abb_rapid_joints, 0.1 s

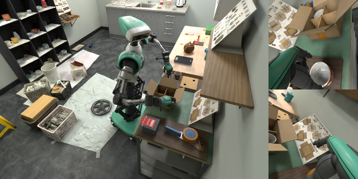R joints -10 46 55 107 98 -89 -47, 420 -474 1089, 29 20 -94, 74 58 35, 96, tips 15 -12 123, 24 105 125, 6 106 125, -10 40 66, -21 39 60. L joints 64 70 -80 133 69 -46 1, 404 109 940, 0 0 -100, -46 89 0, 65, tips 15 8 124, 15 -101 125, 6 -43 74, -10 -40 66, -22 -39 59. Torso joints 321. Base. Camera 360 -1239 1930, -17 72 -67, 98 20 -4
T_ROB_R: MoveAbsJ [-10.2,45.9,54.7,106.6,97.6,-89.0,-47.4], vmax, fine, tool0;
T_ROB_R: g_MoveTo 96.0;
T_ROB_R: Set_thumb [15.1,-12.3,122.8];
T_ROB_R: Set_index [24.2,105.1,124.5];
T_ROB_R: Set_middle [6.5,106.4,125.2];
T_ROB_R: Set_ring [-9.6,40.1,66.0];
T_ROB_R: Set_little [-21.4,39.0,59.8];
T_ROB_L: MoveAbsJ [64.4,70.2,-79.6,133.0,68.7,-45.9,0.7], vmax, fine, tool0;
T_ROB_L: g_MoveTo 65.4;
T_ROB_L: Set_thumb [15.3,8.2,124.3];
T_ROB_L: Set_index [15.0,-101.0,125.2];
T_ROB_L: Set_middle [6.0,-43.3,74.3];
T_ROB_L: Set_ring [-9.8,-39.9,65.8];
T_ROB_L: Set_little [-21.5,-38.9,59.1];
Set_torso [321.2];
Set_base [0.0,0.0,0.0];

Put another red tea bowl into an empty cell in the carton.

T_ROB_R: MoveAbsJ [-10.2,45.7,54.6,106.5,97.7,-88.9,-47.8], vmax, fine, tool0;
T_ROB_R: Set_thumb [14.9,-12.2,122.7];
T_ROB_R: Set_index [24.1,105.3,124.6];
T_ROB_R: Set_middle [6.4,106.6,124.9];
T_ROB_R: Set_ring [-9.6,40.1,66.1];
T_ROB_R: Set_little [-21.0,39.1,59.2];
T_ROB_L: MoveAbsJ [62.0,69.1,-80.8,130.9,65.5,-43.7,0.4], vmax, fine, tool0;
T_ROB_L: g_MoveTo 62.1;
T_ROB_L: Set_thumb [15.3,5.4,124.7];
T_ROB_L: Set_index [15.0,-98.8,125.8];
T_ROB_L: Set_middle [6.0,-43.3,74.4];
T_ROB_L: Set_ring [-9.8,-39.8,65.8];
T_ROB_L: Set_little [-20.8,-39.0,58.3];
